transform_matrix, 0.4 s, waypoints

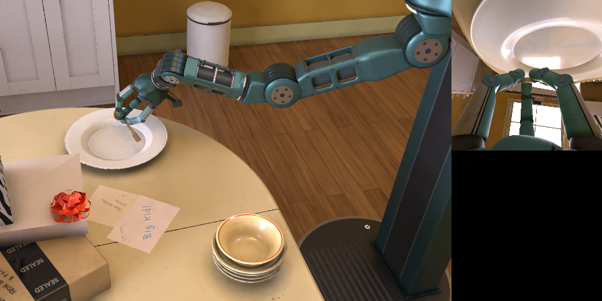R 753 -254 814, 67 -14 -73, 44 87 24, 4, tips 0 -13 154, 12 7 152, -5 3 147. Camera 869 1002 1692, -24 -74 -62, -96 27 5
matrix: -0.604 0.437 0.667 0.753 0.479 0.867 -0.135 -0.254 -0.637 0.238 -0.733 0.814; gripper: 0.004; thumb: 0.000 -0.013 0.154; index: 0.012 0.007 0.152; middle: -0.005 0.003 0.147

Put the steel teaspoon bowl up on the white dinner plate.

matrix: -0.605 0.436 0.666 0.753 0.477 0.868 -0.136 -0.255 -0.638 0.236 -0.733 0.804; gripper: 0.000; thumb: 0.000 -0.007 0.152; index: 0.007 0.004 0.150; middle: 0.007 -0.003 0.139
